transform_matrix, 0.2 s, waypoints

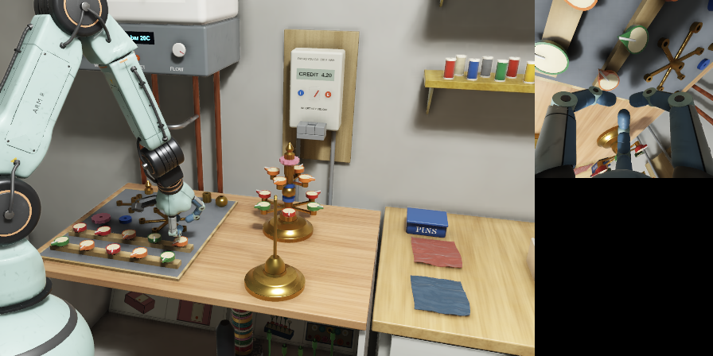R 377 -163 78, 45 6 -89, 89 8 45, 20, tips 0 -20 132, 15 8 132, -15 8 132. Base. Camera -695 -660 676, 90 23 -38, 25 -97 0
matrix: -0.100 0.888 0.449 0.377 0.995 0.082 0.059 -0.163 0.015 0.453 -0.892 0.078; gripper: 0.020; thumb: 0.000 -0.020 0.132; index: 0.015 0.008 0.132; middle: -0.015 0.008 0.132
base: 0.000 0.000 0.000

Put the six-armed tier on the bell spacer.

matrix: -0.254 0.848 0.466 0.428 0.967 0.215 0.137 -0.125 0.016 0.485 -0.874 0.073; gripper: 0.014; thumb: 0.000 -0.016 0.133; index: 0.013 0.008 0.133; middle: -0.013 0.008 0.133
